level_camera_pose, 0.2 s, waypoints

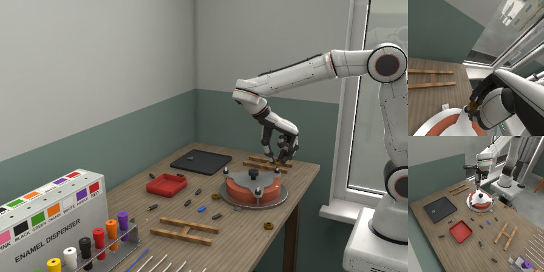R 259 535 1294, 0 100 0, 96 0 29, 19, tips 20 46 176, 34 86 178, 8 85 178, -15 61 79, -31 60 72. Base. Camera 648, 0 33 95, 100 1 0
R565634574500600500596500529019t500500500i500500500m500500500r500500500l500500500 B500500500

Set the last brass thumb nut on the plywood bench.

R565633574500600500596500529004t500516495i498491497m500493497l501499501
